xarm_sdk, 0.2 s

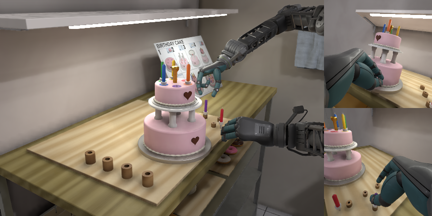R 460 -261 972, 10 52 -85, 98 6 16, 21, tips 15 22 124, 15 71 125, 7 44 74, -10 40 66. L 427 3 935, 50 -71 -50, -85 -30 -43, 0, tips 14 -42 124, 21 -52 125, 4 -51 125, -13 -51 122. Base. Camera 597 780 1288, 3 -94 -34, -100 -3 0
right.set_servo_cartesian([459.8, -261.3, 971.9, 169.2, -30.6, 99.2])
right.set_gripper_position(183)
right.move_thumb(15.1, 22.0, 123.9)
right.move_index(15.3, 71.5, 125.1)
right.move_middle(6.5, 43.7, 74.1)
right.move_ring(-9.9, 40.1, 66.1)
left.set_servo_cartesian([427.2, 2.7, 935.1, -138.8, -48.7, -103.9])
left.set_gripper_position(0)
left.move_thumb(14.2, -42.1, 123.8)
left.move_index(21.4, -51.5, 125.5)
left.move_middle(4.1, -51.0, 125.0)
left.move_ring(-13.0, -51.3, 121.7)
base.move(0.0, 0.0, 0.0)

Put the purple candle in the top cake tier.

right.set_servo_cartesian([459.4, -257.4, 972.4, 170.4, -18.1, 103.2])
right.set_gripper_position(195)
right.move_thumb(15.2, 20.9, 124.0)
right.move_index(15.2, 72.3, 125.2)
right.move_middle(6.5, 43.8, 74.3)
right.move_ring(-9.9, 40.1, 66.3)
left.set_servo_cartesian([427.2, 2.9, 934.9, -138.9, -48.7, -103.9])
left.move_thumb(15.1, -45.4, 122.8)
left.move_index(21.5, -48.5, 124.5)
left.move_middle(4.1, -50.5, 124.8)
